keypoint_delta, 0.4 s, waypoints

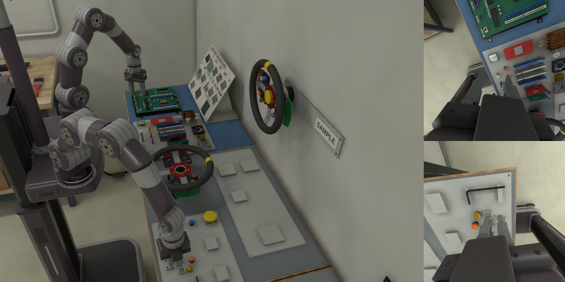R -98 1022 668, 1 100 0, -94 1 -35, 17. L -349 888 1533, 1 100 1, 97 0 -24, 46. Base. Camera 1951, 1 61 79, 100 -2 0

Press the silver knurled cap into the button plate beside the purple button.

R492436576481499495515499505 L500500501500500499500500499 B500500500
